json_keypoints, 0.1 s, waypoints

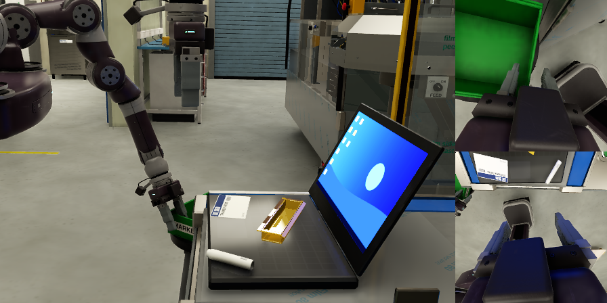R 420 -254 1076, 0 0 -100, 0 -100 0, 94. L 459 211 613, 32 -34 -88, -74 -68 0, 48. Camera 311 -1056 1206, 22 94 -28, 98 -22 2
{"right": {"points": [420.3, -254.0, 1195.5, 420.1, -197.0, 1075.5, 420.1, -311.0, 1075.5]}, "left": {"points": [420.3, 251.9, 718.5, 433.5, 187.5, 612.5, 483.5, 233.6, 612.6]}}

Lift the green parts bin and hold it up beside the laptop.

{"right": {"points": [420.1, -254.4, 1195.4, 420.0, -197.3, 1075.4, 420.0, -311.3, 1075.4]}, "left": {"points": [420.6, 251.1, 718.9, 434.5, 187.6, 612.5, 484.1, 234.1, 612.9]}}
